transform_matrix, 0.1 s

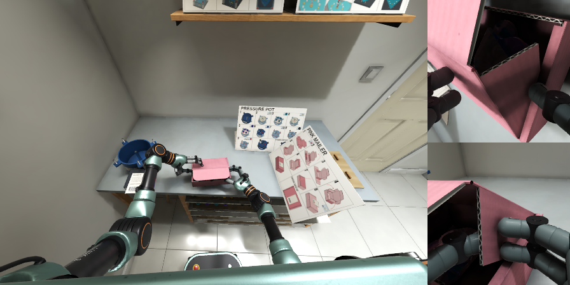R 545 -105 890, 83 55 -8, 55 -84 -7, 4, tips 0 -13 131, 12 8 132, -12 8 131. L 555 77 903, 10 -68 -73, -11 72 -69, 64, tips 0 36 142, 12 -48 145, -12 -43 145. Base. Head -3 48. Camera 127 -3 1581, 67 -3 -74, -5 -100 0
right matrix: 0.101 0.546 0.832 0.545 -0.016 -0.835 0.550 -0.105 0.995 -0.069 -0.076 0.890; gripper: 0.004; thumb: 0.000 -0.013 0.131; index: 0.012 0.008 0.132; middle: -0.012 0.008 0.131
left matrix: -0.989 -0.114 0.097 0.555 -0.150 0.719 -0.678 0.077 0.008 -0.685 -0.728 0.903; gripper: 0.064; thumb: 0.000 0.036 0.142; index: 0.012 -0.048 0.145; middle: -0.012 -0.043 0.145
base: 0.000 0.000 0.000
head: -0.051 0.839

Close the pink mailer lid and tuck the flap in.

right matrix: 0.102 0.548 0.830 0.547 -0.019 -0.833 0.553 -0.105 0.995 -0.072 -0.074 0.891; gripper: 0.000; thumb: 0.000 -0.008 0.127; index: 0.012 0.005 0.131; middle: -0.012 0.006 0.131
left matrix: -0.989 -0.113 0.093 0.554 -0.146 0.712 -0.687 0.072 0.012 -0.693 -0.721 0.890; gripper: 0.078; thumb: 0.000 0.056 0.144; index: 0.012 -0.036 0.145
